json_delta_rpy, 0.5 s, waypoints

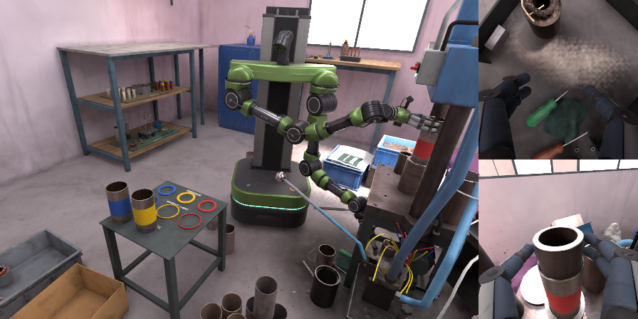R 440 590 791, 41 91 -10, 91 -41 0, 76, tips 0 -47 146, 12 46 146, -12 46 146. L 406 523 110, -5 35 -93, 99 17 1, 84, tips 0 51 145, 12 -50 147, -12 -50 147. Base. Camera 1541 -83 1119, -89 -7 -45, -10 99 4

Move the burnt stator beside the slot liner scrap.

{"right": {"thumb": {"thumb_x": 0.0, "thumb_y": 0.1, "thumb_z": 0.1}, "index": {"index_x": 0.0, "index_y": -0.4, "index_z": 0.0}, "middle": {"middle_x": 0.0, "middle_y": -0.4, "middle_z": 0.0}}, "left": {"position": {"x": -54.3, "y": 87.7, "z": 2.2}, "rotation": {"roll": 8.8, "pitch": 2.1, "yaw": 11.3}, "thumb": {"thumb_x": 0.0, "thumb_y": 0.2, "thumb_z": 0.0}, "index": {"index_x": 0.0, "index_y": 0.6, "index_z": -0.2}, "middle": {"middle_x": 0.0, "middle_y": 0.1, "middle_z": 0.0}}}
